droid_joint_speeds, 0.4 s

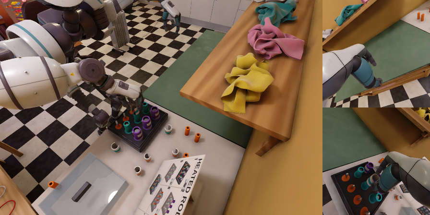R joints -16 120 54 136 71 -51 56, 605 -157 163, 0 0 -100, 89 45 0, 17, tips 21 32 154, 23 82 155, 9 55 79. L joints 135 104 -78 138 84 -76 35, 490 447 240, 0 0 -100, -100 0 0, 34, tips 21 -21 153, 21 -95 155, 9 -54 93. Torso joints 291. Base. Camera 960 -480 722, -33 53 -78, 87 50 -3

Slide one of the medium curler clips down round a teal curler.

[-0.03, 0.01, -0.01, 0.01, -0.08, -0.02, 0.14, 0.99, 0.000, 0.000, 0.000, 0.000, 0.000, 0.000, 0.000, 0.000, 0.000, 0.00, 0.00, 0.00, 0.00, 0.00, 0.00, 0.00, 0.72, 0.000, 0.000, 0.000, 0.000, 0.000, 0.000, 0.000, 0.000, 0.000, 0.000, 0.000, 0.000, 0.000]
